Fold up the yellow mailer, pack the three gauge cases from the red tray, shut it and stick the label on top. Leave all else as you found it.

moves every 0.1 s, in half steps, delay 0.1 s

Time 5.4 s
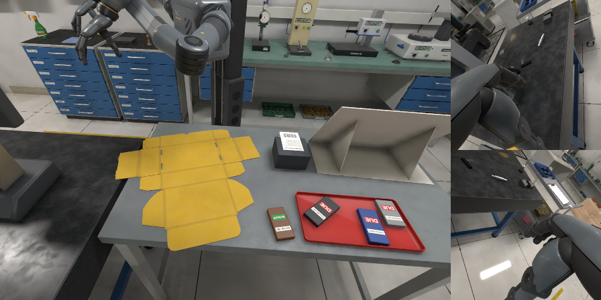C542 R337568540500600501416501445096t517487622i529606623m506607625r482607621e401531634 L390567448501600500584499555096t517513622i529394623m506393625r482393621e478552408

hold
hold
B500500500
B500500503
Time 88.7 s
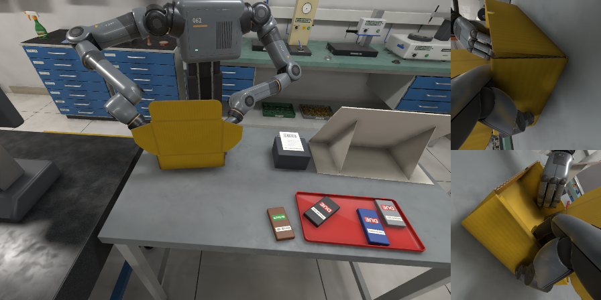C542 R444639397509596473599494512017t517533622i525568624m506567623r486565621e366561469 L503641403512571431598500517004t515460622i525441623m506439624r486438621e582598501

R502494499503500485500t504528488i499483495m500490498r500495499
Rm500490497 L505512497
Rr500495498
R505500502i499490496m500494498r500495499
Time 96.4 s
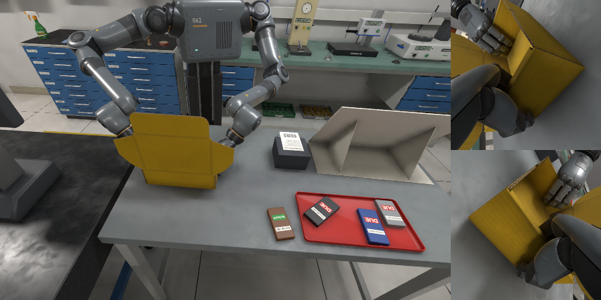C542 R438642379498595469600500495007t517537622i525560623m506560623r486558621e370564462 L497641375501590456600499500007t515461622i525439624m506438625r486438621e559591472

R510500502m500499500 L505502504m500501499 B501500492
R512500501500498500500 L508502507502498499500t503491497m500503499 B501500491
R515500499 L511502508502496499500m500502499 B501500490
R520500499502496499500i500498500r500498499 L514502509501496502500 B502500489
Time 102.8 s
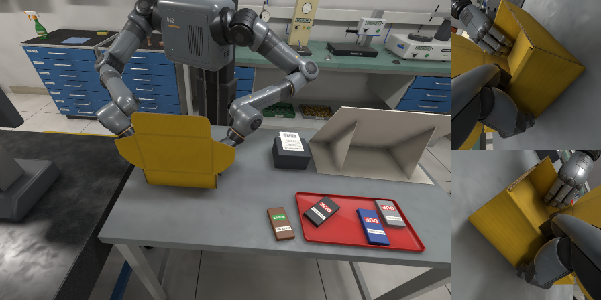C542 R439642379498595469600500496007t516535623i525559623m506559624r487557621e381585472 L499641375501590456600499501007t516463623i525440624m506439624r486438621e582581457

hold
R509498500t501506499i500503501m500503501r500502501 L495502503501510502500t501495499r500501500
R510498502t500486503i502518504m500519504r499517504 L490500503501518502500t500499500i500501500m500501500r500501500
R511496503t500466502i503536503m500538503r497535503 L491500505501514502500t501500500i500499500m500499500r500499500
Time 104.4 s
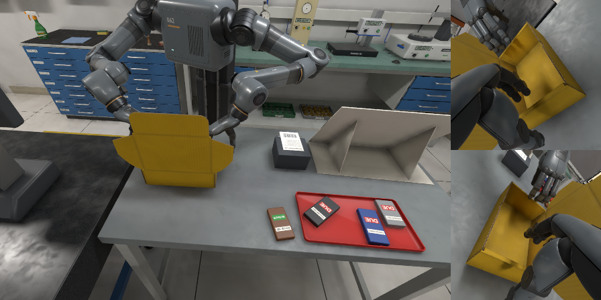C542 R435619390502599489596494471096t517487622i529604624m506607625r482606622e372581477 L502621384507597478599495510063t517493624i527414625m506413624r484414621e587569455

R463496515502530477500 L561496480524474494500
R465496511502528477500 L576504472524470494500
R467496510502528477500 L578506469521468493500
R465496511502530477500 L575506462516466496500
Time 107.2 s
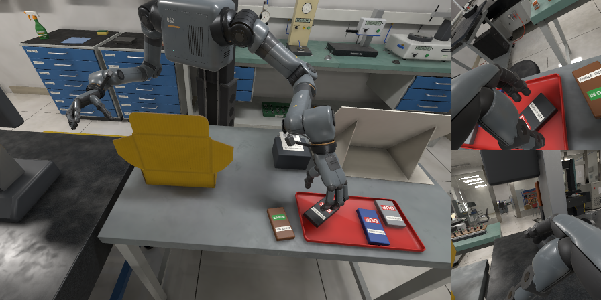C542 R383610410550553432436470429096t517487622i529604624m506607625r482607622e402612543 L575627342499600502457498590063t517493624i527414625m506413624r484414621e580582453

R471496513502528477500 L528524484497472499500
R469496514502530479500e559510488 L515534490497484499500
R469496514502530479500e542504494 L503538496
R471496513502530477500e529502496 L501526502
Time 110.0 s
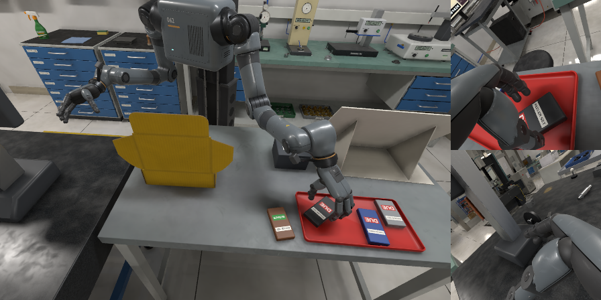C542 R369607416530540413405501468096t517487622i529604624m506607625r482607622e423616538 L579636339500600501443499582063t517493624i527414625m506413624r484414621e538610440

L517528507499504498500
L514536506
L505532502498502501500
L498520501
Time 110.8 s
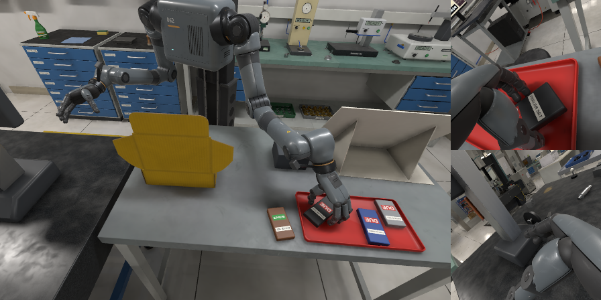C542 R369607416530540413405501468096t517487622i529604624m506607625r482607622e423616538 L582643340500600500445500583063t517493624i527414625m506413624r484414621e539611443

hold
L501498502
L505498504
hold
hold
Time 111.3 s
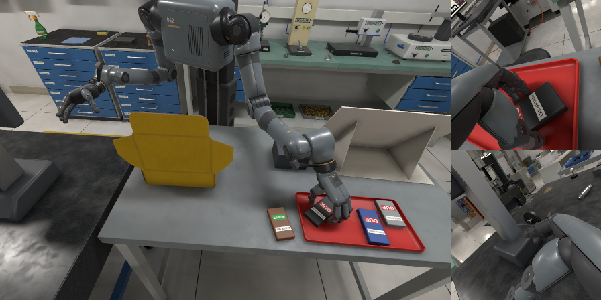C542 R369607416530540413405501468096t517487622i529604624m506607625r482607622e423616538 L582643341500600500445500583063t517493624i527414625m506413624r484414621e539611443

hold
Lt500497500i500504500m500504500r500504500
Lt500491500i499509500m500509500r501509500
Lt500489500i499512500m500512500r501512500
Lt500489500i500505500m500507500r500505500
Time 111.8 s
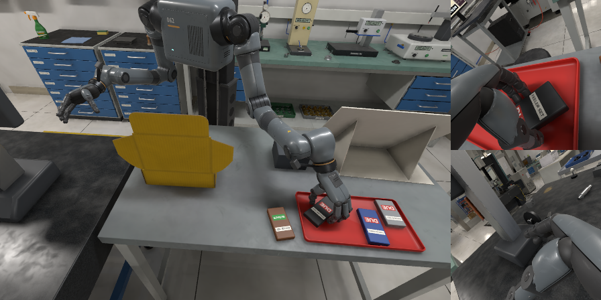C542 R369607416530540413405501468096t517487622i529604624m506607625r482607622e423616538 L582643341500600500445500583053t517488624i527419625m506419625r484419621e539611443

Lt500499500i500501500m500499500
Lt501488498i500505499m500501499r500501500
Lt502478496i499511498m500504498r500503499
Lt502473495i499514498m500507499
Li499514498m500507499r500504499
Lt502473495i499517498m500509499
Li499517497
hold
L500494500
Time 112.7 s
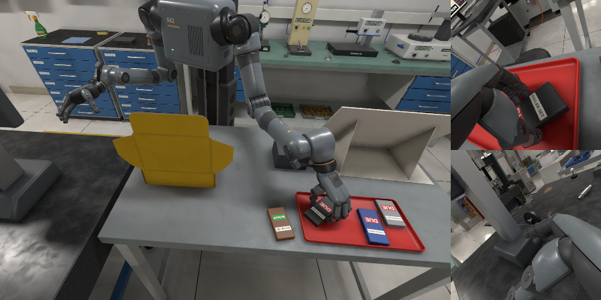C542 R369607416530540413405501468096t517487622i529604624m506607625r482607622e423616538 L582643341500600500445500583049t517487624i526422625m506422625r485422621e539611443

L501478502
L501456502
L498432501
L489422505502502499500
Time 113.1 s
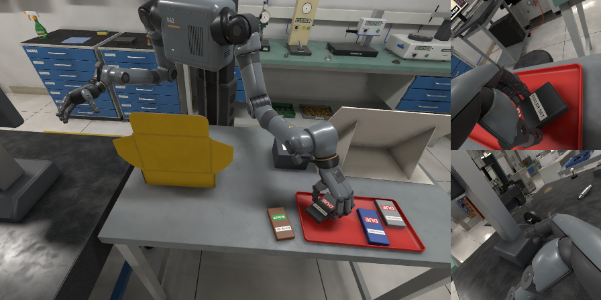C542 R369607416530540413405501468096t517487622i529604624m506607625r482607622e423616538 L582637341500600500445500583049t517487624i526422625m506422625r485422621e539611443

L469434518503506501500
L444454531505510502500
L421472543508512503500
L408482549509514504500
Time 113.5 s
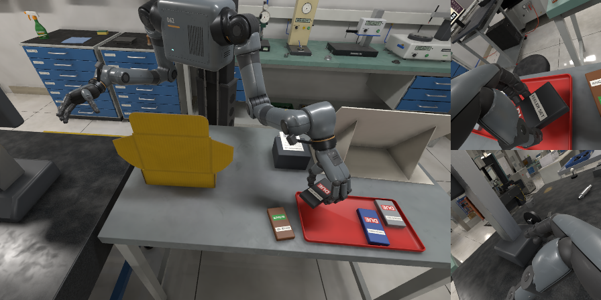C542 R369607416530540413405501468096t517487622i529604624m506607625r482607622e423616538 L574624345500600502449498586049t517487624i526422625m506422625r485422621e539611442

L405488551507516505500
L403488552507516505500e481514537
L403488552509516504500e501508542
L404492554509516504500e522504543
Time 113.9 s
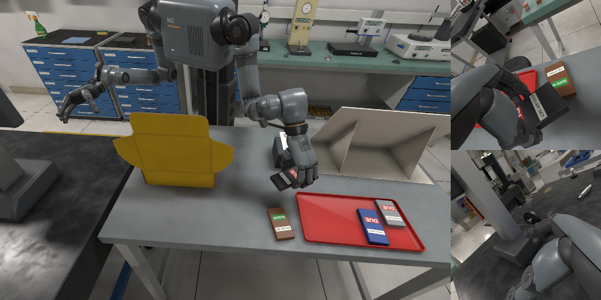C542 R369607416530540413405501468096t517487622i529604624m506607625r482607622e423616538 L556621355497600507458493591049t517487624i526422625m506422625r485422621e533614450

L405496556509516504500e517504541
L405496556509516504500e519500537
L402498555508516503500e513498534
L403500557506516504500e498504530
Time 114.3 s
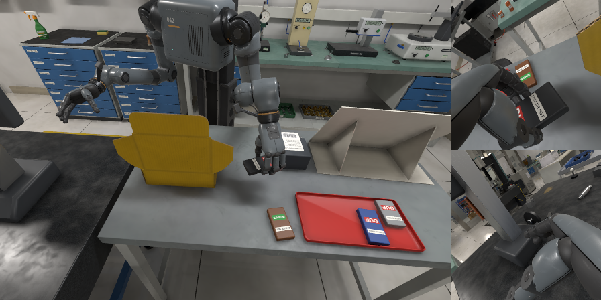C542 R369607416530540413405501468096t517487622i529604624m506607625r482607622e423616538 L533619369497599513470486595049t517487624i526422625m506422625r485422621e537615459

L402500555506516504500e499504525
L401500549504516503500e510498515
L398500539500516500500e504498507
L395500527496518500500e489502497
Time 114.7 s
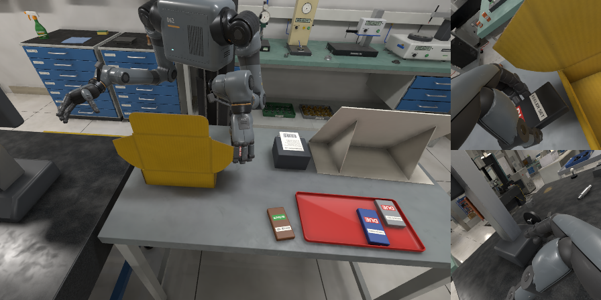C542 R369607416530540413405501468096t517487622i529604624m506607625r482607622e423616538 L514619379497599516481484597049t517487624i526422625m506422625r485422621e538615465

L391498516492518502500e480504488
L389498508489516501500
L390498505487516500500
L392498504487518500500
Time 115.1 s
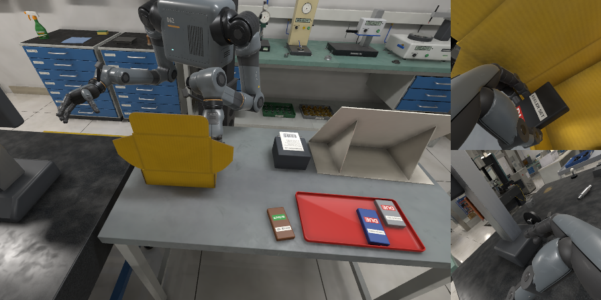C542 R369607416530540413405501468096t517487622i529604624m506607625r482607622e424616538 L488619383500600509494491599049t517487624i526422625m506422625r485422621e535616463

L396500504487516500500
L411508503489514501500
L450522503494508501500
L485528501
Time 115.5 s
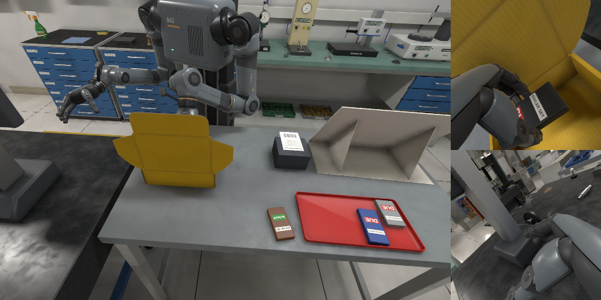C542 R369607416530540413405501468096t517487622i529604624m506607625r482607622e424616538 L468620383501600500506500600049t517487624i526422625m506422625r485422621e528616458

L502518499
L503506501
hold
hold
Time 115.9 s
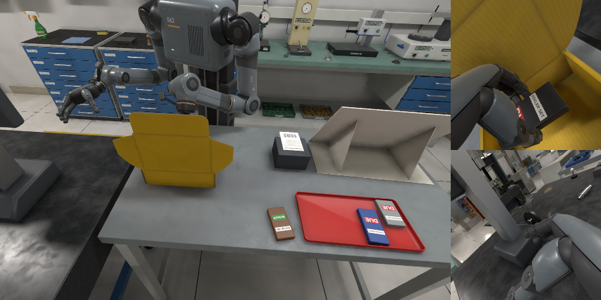C542 R369607416530540413405501468096t517487622i529604624m506607625r482607622e423616538 L467624383500600500506500600049t517487624i526422625m506422625r485422621e529617459

R500500500 L500498500
hold
L500512500
L500534500
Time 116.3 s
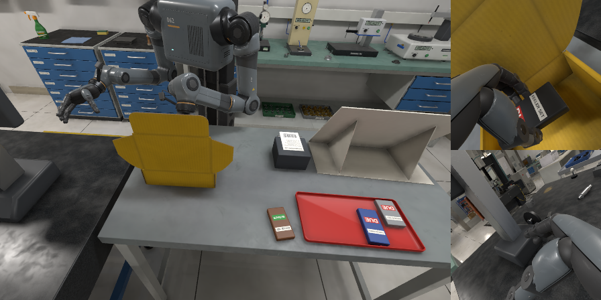C542 R369607416530540413405501468096t517487622i529604624m506607625r482607622e424616538 L467624383500600500506500600049t517487624i526422625m506422625r485422621e529617459

L500558500
L500576500e526496520
L500572500
L502550499
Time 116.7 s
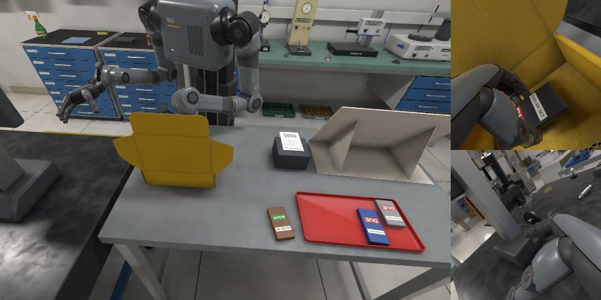C542 R369607416530540413405501468096t517487622i529604624m506607625r482607622e424616538 L467638383501600500506500600049t517487624i526422625m506422625r485422621e533616463

L500526500
hold
hold
hold
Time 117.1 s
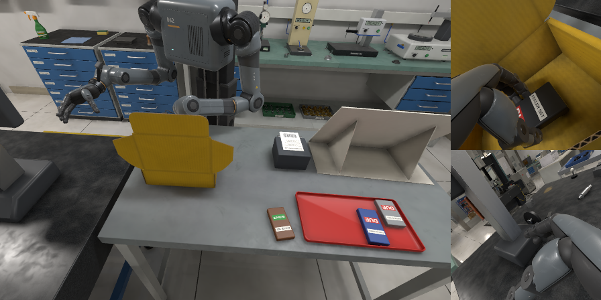C542 R369607416530540413405501468096t517487622i529604624m506607625r482607622e424615538 L467643383500600500506500600049t517487624i526422625m506422625r485422621e535616465

Lt502475495i499514498r500503500
Lt501488499i500506499m500503499r500501500
Lt500501500i500499500m500499500r500499500
Lt500501500
Lt500502500i500499500m500498500r500498500
Lt500501500i500498500m500498500r500497500
Lt500503500i500496500m500496500r500496500
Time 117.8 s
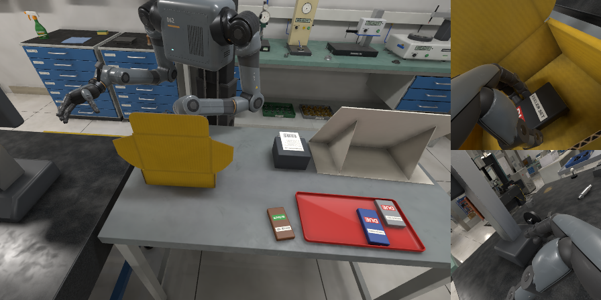C542 R369607416530540413405501468096t517487622i529604624m506607625r482607622e424615538 L467643383500600500506500600053t516489624i527420625m506420625r485421621e535616465

Lt500505500i501494500m500494500r499494500
Lt500504500
Lt500502500
hold
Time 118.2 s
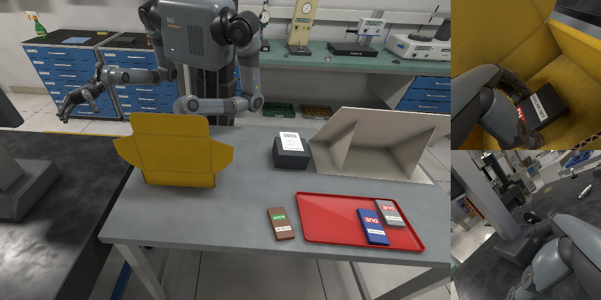C542 R369607416530540413405501468096t517487622i529604624m506607625r482607622e424615538 L467642383500600500506500600062t516493624i527415625m506415625r484415621e534616465

Lt501499500r500499500
L500496500
L501478502
L501452502
L500426504
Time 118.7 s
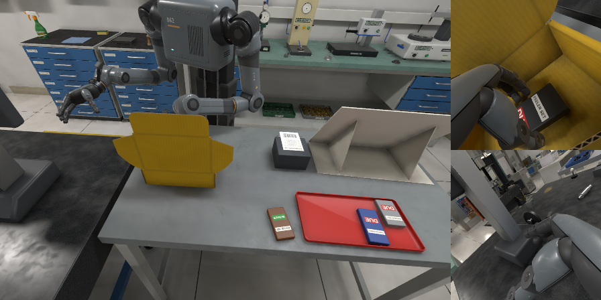C542 R369607416530540413405501468096t517487622i529604624m506607625r482607622e424615538 L467640384500600500506500600063t517493624i527414625m506414625r484413621e534616464

L501408506
L530416502506494499500
L569440498516486501500
L597468497517478502500e511500503
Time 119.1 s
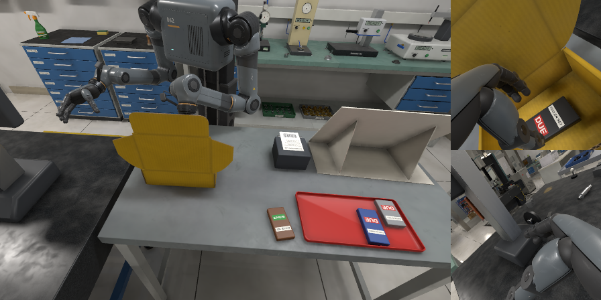C542 R369607416530540413405501468096t517487622i529604624m506607625r482607622e424615538 L470623384500600501504499600063t517493624i527414625m506414625r484413621e530616460

L610490495513474504500
L614500493511472503500
L611502492511470503500
L609502489508470503500
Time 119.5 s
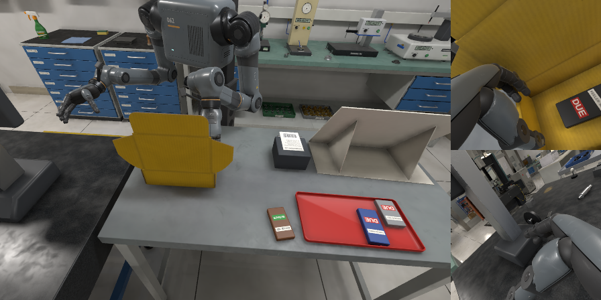C542 R369607416530540413405501468096t517487622i529604624m506607625r482607622e423616538 L492619384495599512486487598063t517493624i527414625m506414625r484413621e533616464

L606502484505472502500
R500500500 L607502476501474502500
L606500470497472499500
L604500467495472498500e521494493
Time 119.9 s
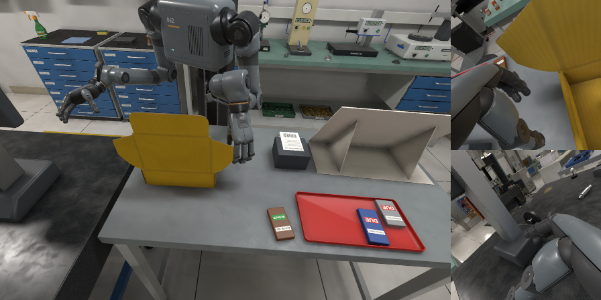C542 R369607416530540413405501468096t517487622i529604624m506607625r482607622e423616538 L515620380490598515466483592063t517493624i527414625m506414625r484413621e535616467

L602502463493472499500e522494491
L602502463493472499500e519494488
L602502463492472497500
L603504465494472496500
